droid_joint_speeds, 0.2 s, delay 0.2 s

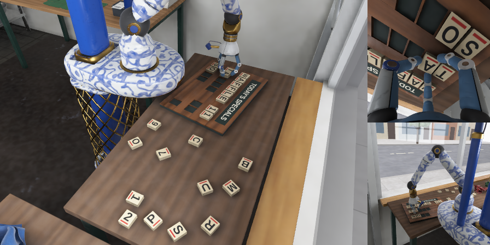R joints -29 40 20 116 -37 38 -3, 355 251 36, 4 -18 -98, 17 97 -17, 40, tips 0 -25 145, 27 13 146, -27 13 146. Torso joints 575. Base. Camera 658 -837 777, -31 65 -69, 90 43 0

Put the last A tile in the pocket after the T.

[0.29, 0.03, 0.15, 0.04, 0.12, -0.15, -0.27, 0.74, 0.000, 0.000, 0.000, 0.030, 0.006, 0.008, -0.032, 0.005, 0.009, 0.000, 0.000, 0.000, 0.00]
